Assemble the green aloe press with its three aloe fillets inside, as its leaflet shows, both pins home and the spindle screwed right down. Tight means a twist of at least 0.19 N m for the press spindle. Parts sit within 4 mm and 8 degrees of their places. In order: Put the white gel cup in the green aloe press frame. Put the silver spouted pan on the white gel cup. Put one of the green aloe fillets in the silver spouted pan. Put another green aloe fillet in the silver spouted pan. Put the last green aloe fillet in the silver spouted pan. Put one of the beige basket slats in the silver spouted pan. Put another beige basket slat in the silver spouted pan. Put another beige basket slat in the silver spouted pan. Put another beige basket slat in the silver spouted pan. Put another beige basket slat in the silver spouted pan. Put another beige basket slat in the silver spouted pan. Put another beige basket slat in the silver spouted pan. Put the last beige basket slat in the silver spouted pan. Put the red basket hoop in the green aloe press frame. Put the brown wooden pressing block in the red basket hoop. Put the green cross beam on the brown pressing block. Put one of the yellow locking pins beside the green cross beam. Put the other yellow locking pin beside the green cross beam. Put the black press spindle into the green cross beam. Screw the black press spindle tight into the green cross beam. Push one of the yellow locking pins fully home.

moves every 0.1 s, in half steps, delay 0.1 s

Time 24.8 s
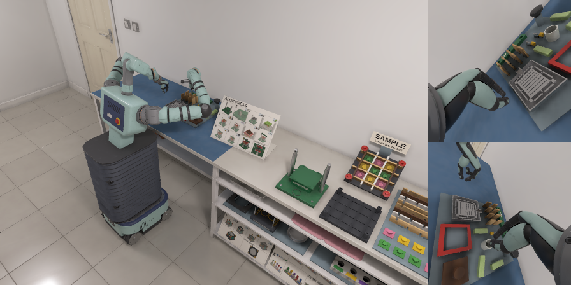C537 R470753729500600499488501599000t513529604i514546605m505537562e494738641 L417775763500600500436500423000t513471604i514454605m505464562e336725782

R476564552501466498500t499500500i500501500m499500500 L494590482500498500500t499500500i500499500m500499500
R475562554501466498500t501508498i501494498m500500499 L494566485500498500500t501494498i501505498m500500499
R476562555503464500500t502517492i503484492m500500497 L495538491t500504502i499494502m500500501
R477562554503464500500t503520490i504481490m500500497 L498514496t501496499i501502499
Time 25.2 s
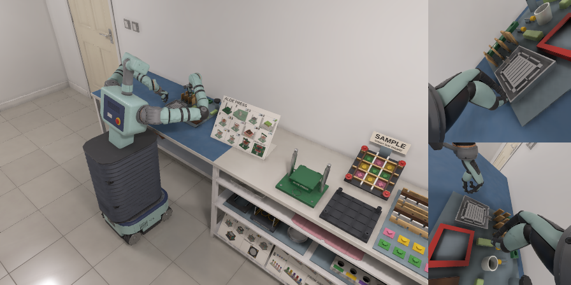C537 R465768742500600499462500592000t513534603i514543603m505536561e490750654 L415793760500600500437500422000t513466603i514457603m505463561e339736783

R476562552501464498500t500495502i499506502m500500502 Lt501490496i501509496m500500498
R476562552501464498500m500499503 Lt500503501i499497501m500500501
R477562554500464500500i499506502m500500502 Li499495502
R477560554501466498500m500500501
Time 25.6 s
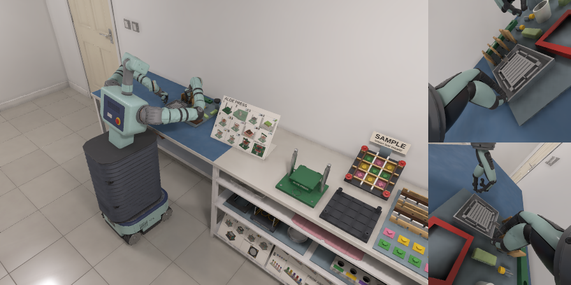C537 R460783754500600500437500578000t513532604i514547605m505536562e482759666 L415794760500600500437500422000t513467603i514455604m505464561e339738783

R479552545501470498500t500499500
R485536532501478498500
R491518518501488498500
hold
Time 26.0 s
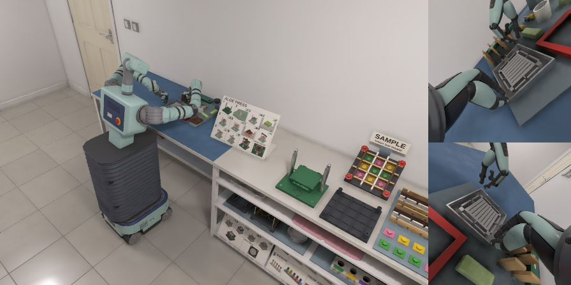C537 R457794764500600499423500564000t513530604i513548605m505536562e471761679 L415794760500600500437500422000t513470605i513452605m505463563e339738783

hold
hold
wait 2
L500496497
R500494497 L498494496
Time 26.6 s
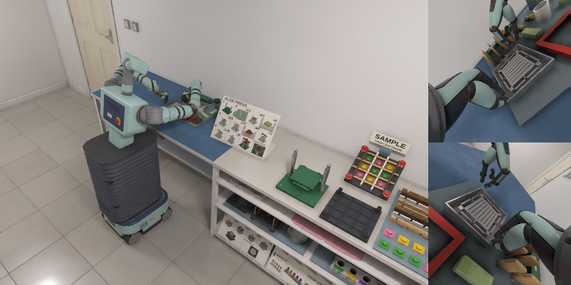C537 R457794764500600500423500563000t513530604i513548605m505536562e470761680 L415794760500600500437500422000t513470605i513452605m505463563e339738783

hold
R498494496
L500496497
hold
